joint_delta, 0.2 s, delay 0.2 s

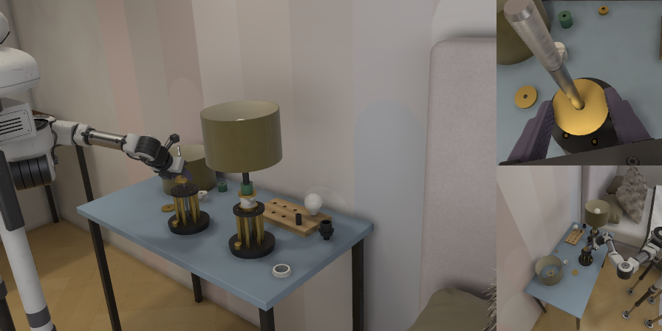R joints -67 91 102 131 -37 -79 87, 746 68 193, 67 24 -70, 35 -94 0, 53. Torso joints 672. Base. Camera -189 -1216 802, 65 67 -35, 69 -72 -8

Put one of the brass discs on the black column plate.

R507471548486553512484490 B500500500
